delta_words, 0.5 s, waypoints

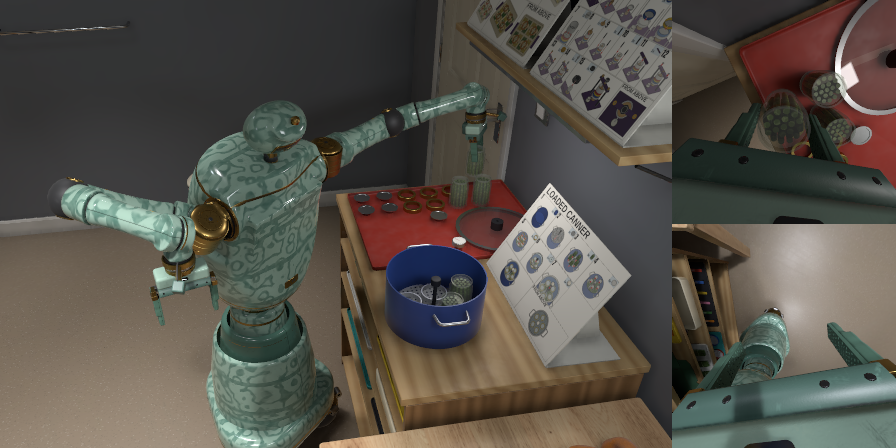R -343 905 1044, 0 100 0, -91 0 -41, 110. L 471 949 1893, 13 99 -7, -43 -1 -90, 60. Base. Camera 1100, -1 54 84, 100 1 0

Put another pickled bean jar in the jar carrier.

R right 0 tipaway 0 L left 26 up 80 near 71 cw 5 close 10 B500500500
